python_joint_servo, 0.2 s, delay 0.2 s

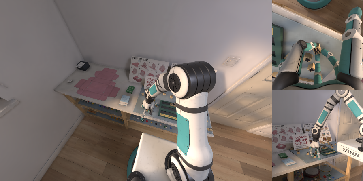R joints -32 32 122 0 26 -27, 428 227 34, 0 0 -100, 52 86 0, 25, tips 0 -19 146, 107 -35 135, 11 15 146, -13 19 147, -109 -35 133. Torso joints 688. Base. Camera 14 211 827, 59 19 -78, 30 -95 0
arm.servo_j([-0.551, 0.557, 2.134, 0.000, 0.451, -0.476])
arm.gripper.move(0.025)
arm.move_thumb(0.000, -0.019, 0.146)
arm.move_index(0.107, -0.035, 0.135)
arm.move_middle(0.011, 0.015, 0.146)
arm.move_ring(-0.013, 0.019, 0.147)
arm.move_little(-0.109, -0.035, 0.133)
torso.move(0.688)
base.move(0.000, 0.000, 0.000)

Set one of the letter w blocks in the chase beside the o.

arm.servo_j([-0.547, 0.518, 2.141, 0.000, 0.484, -0.475])
arm.gripper.move(0.010)
arm.move_thumb(0.000, -0.014, 0.144)
arm.move_index(0.105, -0.034, 0.136)
arm.move_middle(0.009, 0.014, 0.146)
arm.move_ring(-0.009, 0.012, 0.144)
arm.move_little(-0.100, -0.032, 0.139)
